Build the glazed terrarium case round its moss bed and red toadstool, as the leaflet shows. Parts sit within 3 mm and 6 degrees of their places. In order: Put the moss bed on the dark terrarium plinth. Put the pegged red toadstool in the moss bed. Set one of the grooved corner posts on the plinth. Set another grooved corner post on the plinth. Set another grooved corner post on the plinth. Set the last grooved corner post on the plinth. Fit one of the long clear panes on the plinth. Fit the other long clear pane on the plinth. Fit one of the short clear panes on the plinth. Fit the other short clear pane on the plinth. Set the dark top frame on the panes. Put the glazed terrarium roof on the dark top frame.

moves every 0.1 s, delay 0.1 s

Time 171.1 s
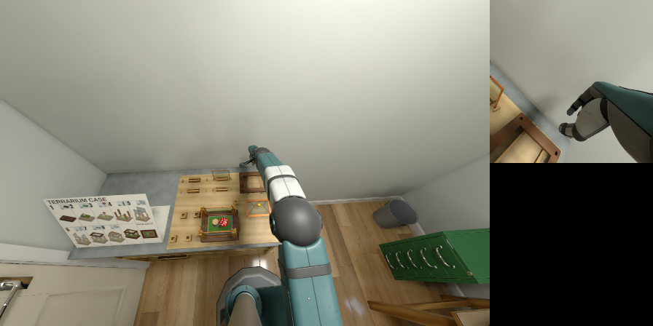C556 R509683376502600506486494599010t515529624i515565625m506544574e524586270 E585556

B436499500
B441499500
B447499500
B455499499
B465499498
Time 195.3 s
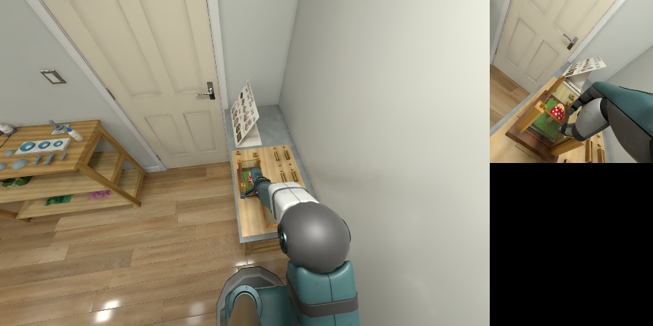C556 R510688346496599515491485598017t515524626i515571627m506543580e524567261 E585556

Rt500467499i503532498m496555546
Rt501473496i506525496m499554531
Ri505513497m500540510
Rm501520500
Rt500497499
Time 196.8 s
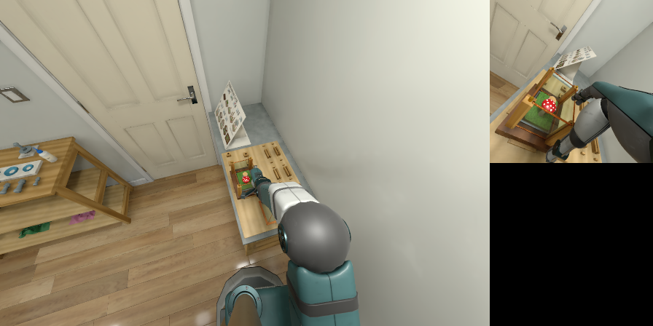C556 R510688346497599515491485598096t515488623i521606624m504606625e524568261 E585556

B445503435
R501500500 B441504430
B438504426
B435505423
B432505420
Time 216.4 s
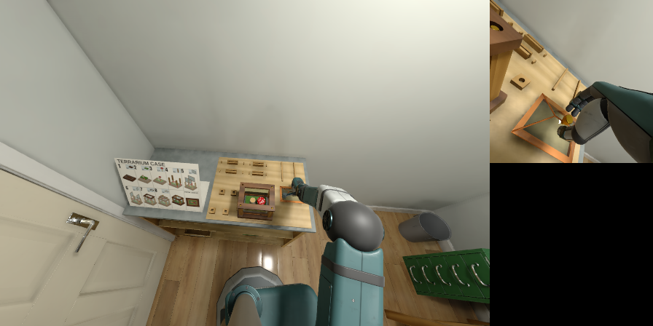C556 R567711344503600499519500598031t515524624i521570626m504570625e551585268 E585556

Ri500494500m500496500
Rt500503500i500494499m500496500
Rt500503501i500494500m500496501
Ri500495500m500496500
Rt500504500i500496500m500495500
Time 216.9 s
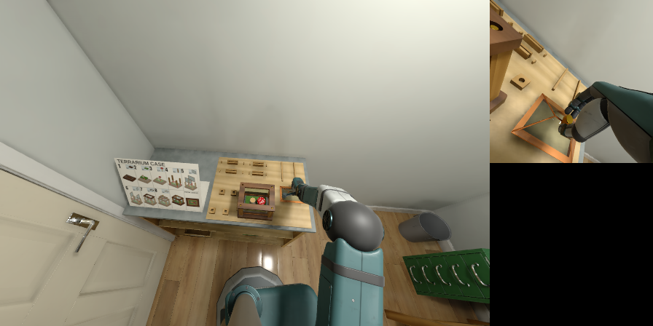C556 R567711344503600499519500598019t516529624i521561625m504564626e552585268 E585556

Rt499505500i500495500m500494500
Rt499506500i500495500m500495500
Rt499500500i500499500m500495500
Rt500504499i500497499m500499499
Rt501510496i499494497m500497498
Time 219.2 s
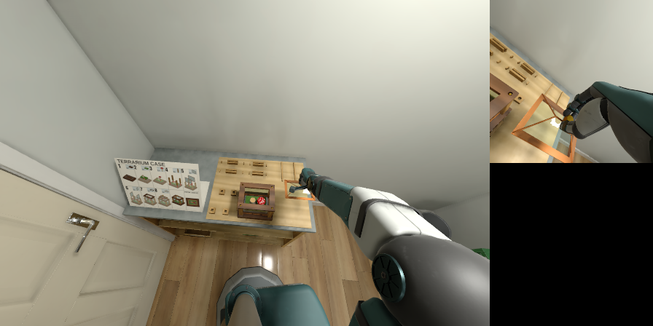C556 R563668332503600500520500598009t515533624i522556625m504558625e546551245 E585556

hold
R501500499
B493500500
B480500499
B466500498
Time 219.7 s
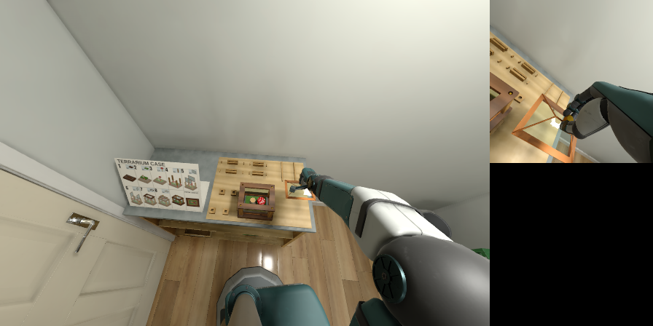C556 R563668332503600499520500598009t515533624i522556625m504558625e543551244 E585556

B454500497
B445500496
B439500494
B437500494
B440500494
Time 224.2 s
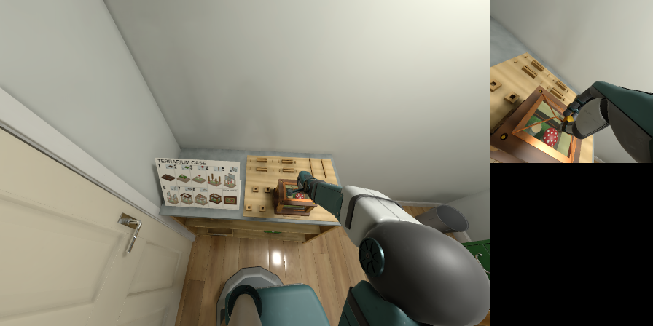C556 R563676333504600501518499598012t515531625i521558626m503559625e547556250 E585556

Rt500490500i500513500m501511500
Rt500495500i500510500m501507500
Ri500503500
hold
Rt500501500
hold
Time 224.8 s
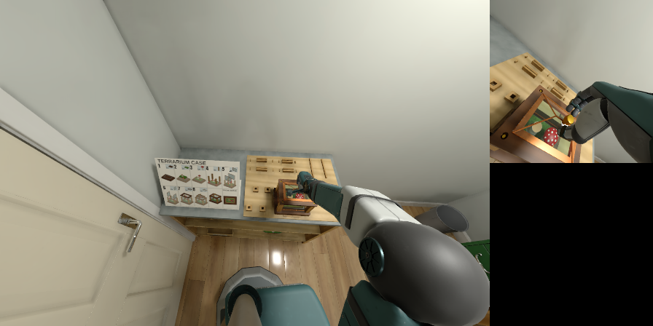C556 R563677333504600500518499598030t515524624i521570625m504570625e547556250 E585556

hold
R500496500
R500491500
R500484500
R500477498t500494500i500506500m500506500
R498470489t500485500i500515500m500515500
R495467479
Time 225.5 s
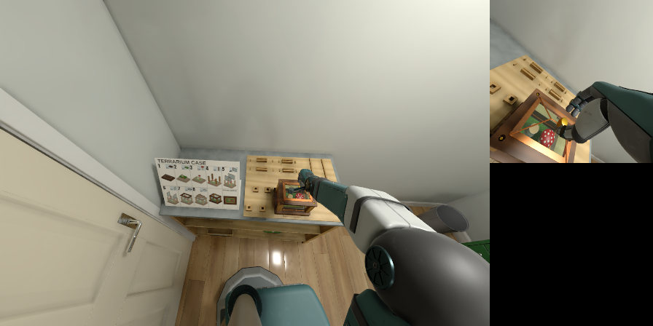C556 R563669332504600501518499598035t515522624i521572625m504572625e545550243 E585556

R494469472
R494474471
R495481477
R497487485
R498494493
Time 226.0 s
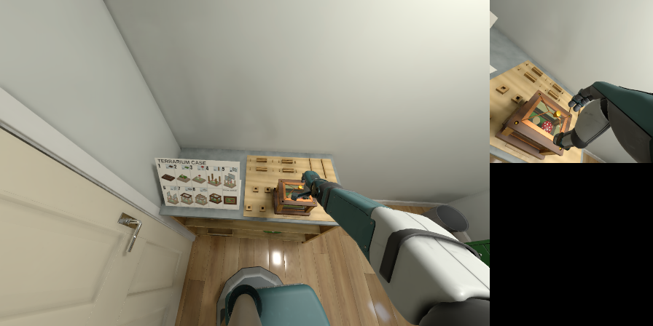C556 R560655320504600501518498598060t515509624i521584625m504584625e542540229 E585556

hold
R500500500
hold
hold
hold
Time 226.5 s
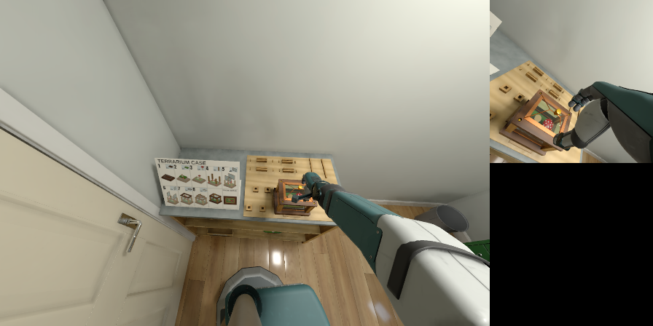C556 R560654318504600500518499598060t515509624i521584625m504584625e542539229 E585556

hold
hold
hold
hold
hold
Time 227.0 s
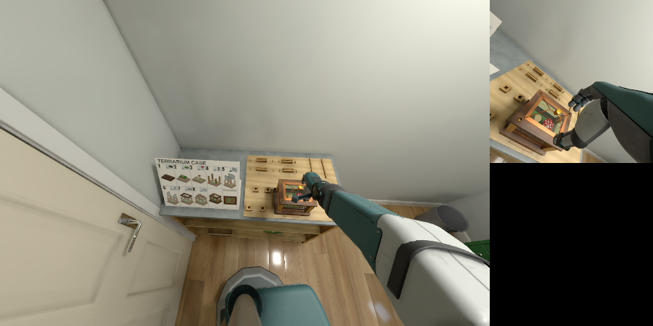C556 R560654318504600500518499598060t515509624i521584625m504584625e542539229 E585556

done
